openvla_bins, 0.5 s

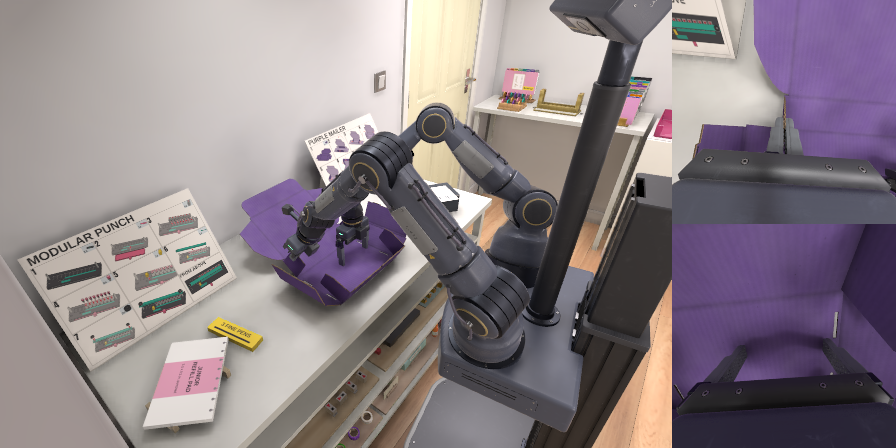R 59 96 1258, 6 84 54, 67 -43 61, 110. L -123 95 1137, -36 53 77, 66 -43 61, 2. Base. Camera 1594, -6 -84 -54

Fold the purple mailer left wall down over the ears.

128 128 128 128 128 128 255 155 148 113 137 122 135 10 128 128 128
